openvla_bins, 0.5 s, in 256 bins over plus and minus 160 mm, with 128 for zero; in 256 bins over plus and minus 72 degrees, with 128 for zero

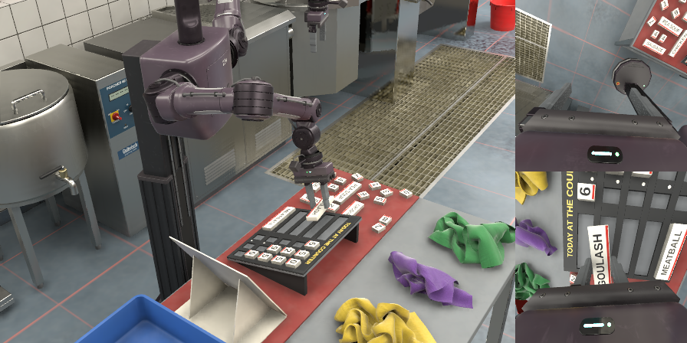R 182 96 1746, 21 95 23, -84 5 54, 33. L 213 -454 2102, 5 85 53, -35 51 -79, 110. Base. Camera 1145, -6 -85 -53

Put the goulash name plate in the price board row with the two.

120 152 127 129 145 131 56 128 128 128 128 128 128 255 128 128 128
